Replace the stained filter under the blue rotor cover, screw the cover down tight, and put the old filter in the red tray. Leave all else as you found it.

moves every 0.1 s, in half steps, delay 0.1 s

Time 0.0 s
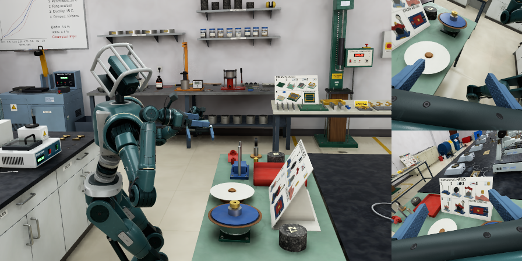C515 R501590627593521531531504405110e442650590 L500639737511545411401496485110e438656815

hold
R500496500 L500496500
R500484500e500484500 L500486500e500484500
R500470500e499470503 L500470500e500468500
R500458500e500458500 L500458500e500458500
R500450500e501448493 L500448500e504454500
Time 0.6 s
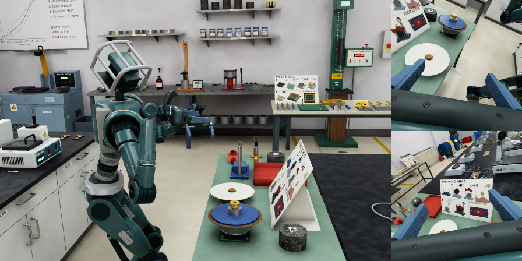C515 R501585627593521531531504405110e442647590 L500634737511545411401496485110e438653815

R500448500e503446492 L500448500e504454500
R500454500e501454497 L500454500e502458499
R500460500e501460502 L500460500e498460501
R500460500e500460500 L500460500e500458500
R500460500e500460500 L500460500e500460500
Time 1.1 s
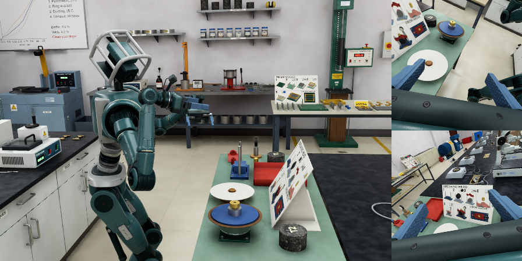C515 R501572627593521531531504405110e443634589 L500621737512545411401496485110e439641815

R500460500e500460500 L500460500e500460500
R500462500e499462503 L500462500e498460501
R500462500e499462503 L500462500e497460499
R500466500e498468505 L500466500e496462500
R500478500e498480510 L500478500e495470498
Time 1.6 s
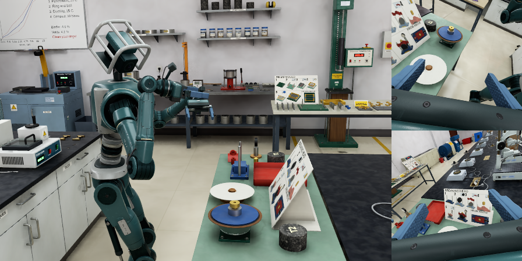C515 R501562627593521531531504405110e443623589 L500611737512545411401496485110e439630815

R500490500
hold
hold
hold
hold
B500499498
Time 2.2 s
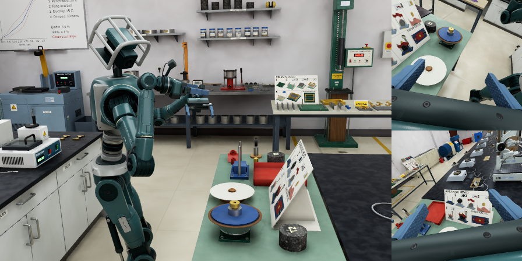C515 R501560627593521531531504405110e442620590 L500609737512545411401496485110e438627815

R500500500 B503495488
B507489472
B510482455
B513476442
B514473435
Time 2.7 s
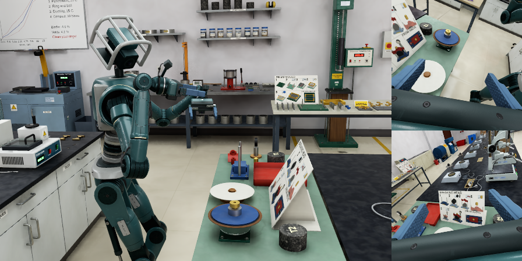C515 R498560616595521524523504403110e436620583 L505609726505544411400496493110e449627808

B514473434
B513475438
B512478446
B509483458
B506490475
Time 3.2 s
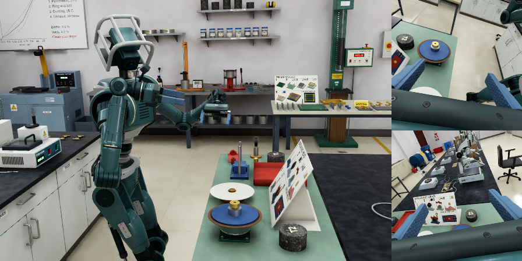C515 R482560581598521501500504400110e415620564 L515609687484545412401496516110e479627780

hold
hold
hold
hold
hold
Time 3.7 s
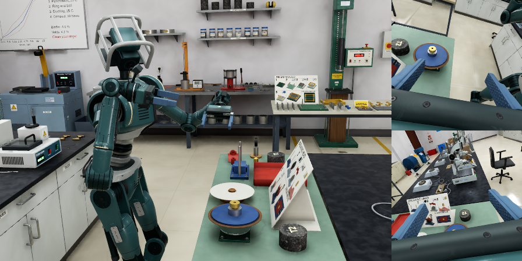C515 R479560576598521497496504400110e411620562 L516609681480545413402496520110e484627774

hold
hold
Le502492508
Le506472529
Le509452543
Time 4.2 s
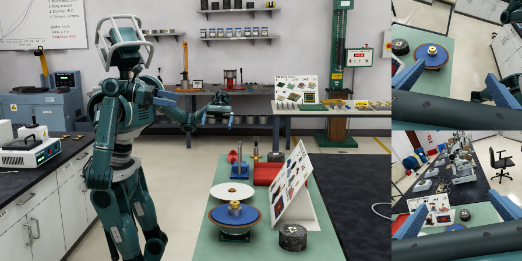C515 R479560576598521497496504400110e411620562 L516609680480545413402496520110e484626775

Le508444545
Le508444541
Le507446535
Le507446530
Le507448526
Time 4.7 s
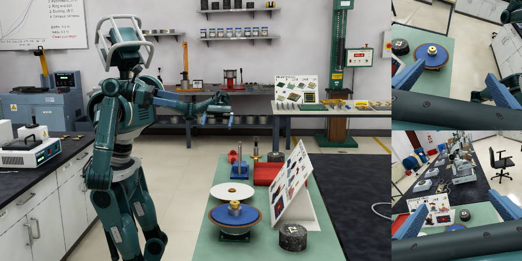C515 R479560576598521497496504400110e411620561 L516609680480545413402496520110e487612785

Le507450521
Le507450517
R503502501503500501460 L501500497498500501460e505458513
R511506503509500504460 L501500484495496507460e507482501
R523512509518500509460 L501502468492492515460
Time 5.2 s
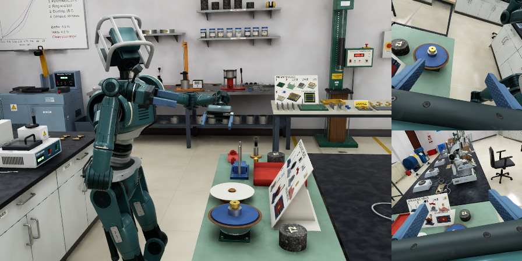C515 R479560576598521497496504400110e411620562 L516609680480544413402496520110e488599791

R536516513530498514467 L500502448488488524460
R546522519539498518500 L501502434484482533460
R555528523548498522500 L503504419480478540460
R561530527554498526500 L503508410478476543460
R566534531558500528500 L501514411477474546460
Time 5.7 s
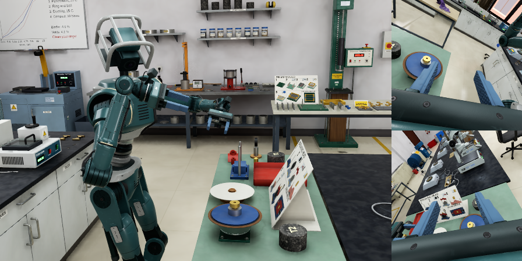C515 R489565580594534507495533406064e411614558 L516609665483528406404473509062e492605783

R568540535557502531500 L500520419478474545462
R565544538554504535500e533468490 L500522435483476541500
R561546543551508537500e548480497 L500524448486480534500
R554544542543508534500 L500522462490484528500
R545542538534508530500 L499522469491486523500
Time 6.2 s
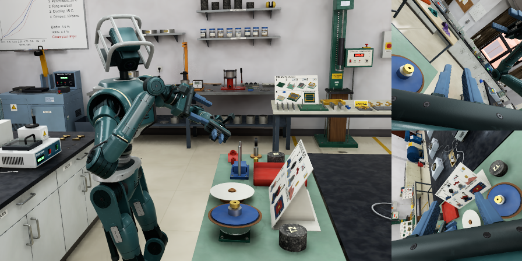C515 R507576589581552526475571434064e418605554 L516615645497507400421439498017e494616771

R533536532525508525500 L497528468492484524500
R528532528521508523500 L493536465491480530500
R528538528520508526500 L492546463489478535500
R532550535523512531500 L491556466487476536500
R537564541525518539500 L488556472490476532500
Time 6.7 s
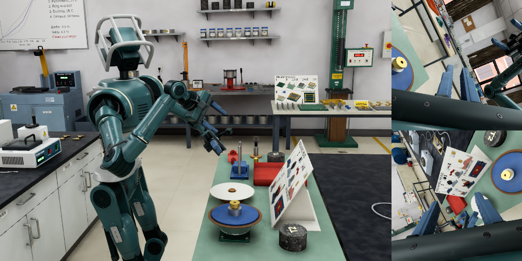C515 R516585597571562534455576454064e431606557 L515622637510500401438422494015e493623764

R539574545526524545500 L488550481492478527500
R533576541520526543500 L489546488494482523500
R525570534514524540500 L489548492493484522500
R517560527510520531500 L484560495492480524500
R511552521507518526500 L478574500490474528500
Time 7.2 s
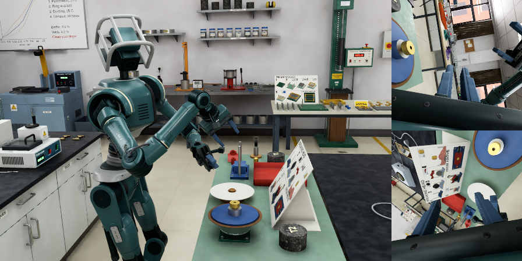C515 R526605608550579537420558484064e444609565 L512637631531497405465407491015e483636757

R509552518505520527500 L471584509488470529500e371578473
R510560515501524529500 L466592518488468529500e360566474
R511576512500530534500 L467590524488468524500e383542480
R509590509495538539500 L468582526489470522500
R506598499492546540500e525522534 L475562522492478515500
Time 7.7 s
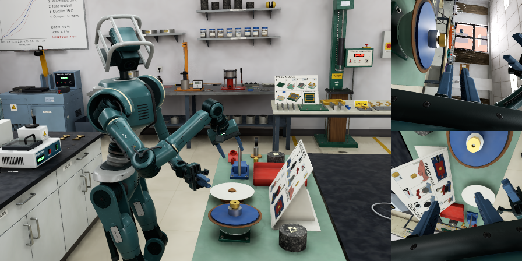C515 R529622613534589531406534505064e451612571 L505660634556499417491400496015e453653751

R503600489486550539500 L482542516494486510500
R499596480484548533500 L490520507
R496590475480546531500
R494576476482540525500 L500500500500498500500
R495560482485532519500
